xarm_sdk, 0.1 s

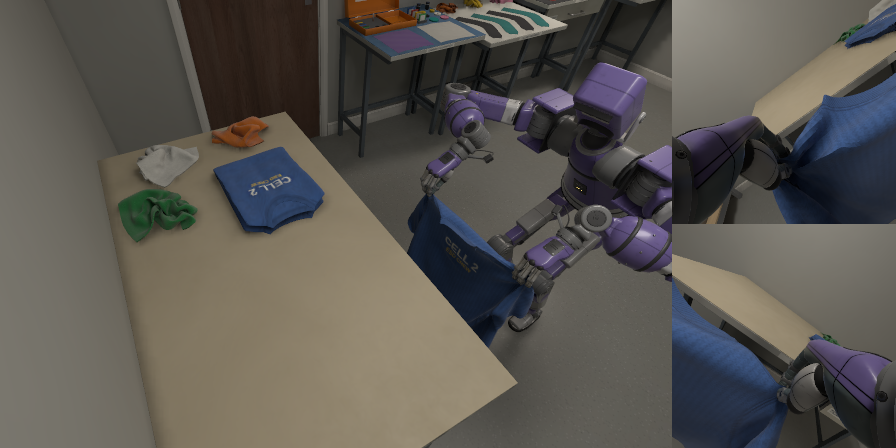R 558 -192 851, 22 0 -98, 98 0 22, 0, tips 16 47 121, 19 58 126, 3 54 124, -13 50 122. L 558 193 852, 22 0 -97, -97 0 -22, 0, tips 16 -47 121, 24 -58 126, 4 -54 124, -13 -49 121. Base. Camera 1303 479 1697, -34 -59 -73, -88 48 2
right.set_servo_cartesian([558.2, -191.5, 851.1, 167.2, -0.2, 90.3])
right.set_gripper_position(0)
right.move_thumb(15.9, 47.2, 121.1)
right.move_index(19.1, 58.5, 125.8)
right.move_middle(3.4, 54.3, 124.4)
right.move_ring(-12.8, 50.1, 121.7)
left.set_servo_cartesian([558.0, 192.9, 851.7, -167.1, 0.2, -90.0])
left.set_gripper_position(0)
left.move_thumb(16.4, -46.9, 121.3)
left.move_index(24.0, -58.0, 126.0)
left.move_middle(4.1, -53.7, 124.3)
left.move_ring(-12.9, -49.2, 121.2)
base.move(0.0, 0.0, 0.0)

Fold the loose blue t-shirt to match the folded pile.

right.set_servo_cartesian([567.5, -191.9, 870.2, 166.1, -0.2, 90.3])
right.move_thumb(19.9, 75.0, 104.2)
right.move_index(19.9, 33.6, 114.5)
right.move_middle(4.5, 44.7, 119.3)
right.move_ring(-12.0, 50.4, 121.7)
left.set_servo_cartesian([566.4, 193.1, 870.7, -166.0, 0.1, -90.0])
left.move_thumb(20.4, -75.2, 104.3)
left.move_index(19.0, -33.2, 114.1)
left.move_middle(4.9, -44.6, 119.6)
left.move_ring(-12.9, -49.1, 121.2)
base.move(0.1, 0.0, 0.0)
